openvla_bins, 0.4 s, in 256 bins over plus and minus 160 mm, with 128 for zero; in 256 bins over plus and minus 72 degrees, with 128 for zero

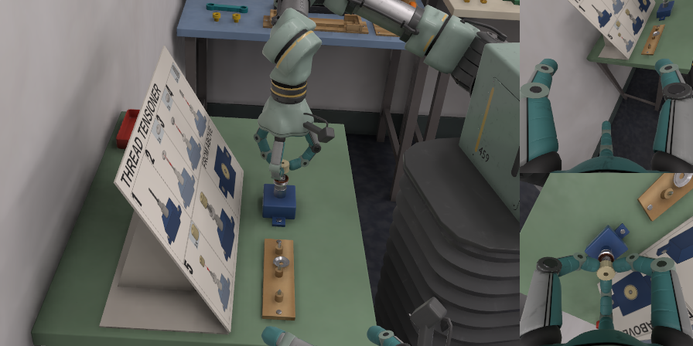R 39 -5 1173, -5 82 56, -97 10 -24, 21, tips 0 -19 132, 15 10 132, -16 9 132. L 65 205 654, -60 -5 80, 75 -38 55, 142, tips 0 82 147, 71 -41 147, -71 -41 147. Base. Camera 742, 5 -82 -56

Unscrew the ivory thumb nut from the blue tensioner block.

128 128 128 125 182 165 52 128 124 128 131 129 128 124 130 128 128 128 128 128 128 128 255 128 128 128 128 128 128 128 128 128 128 128 128
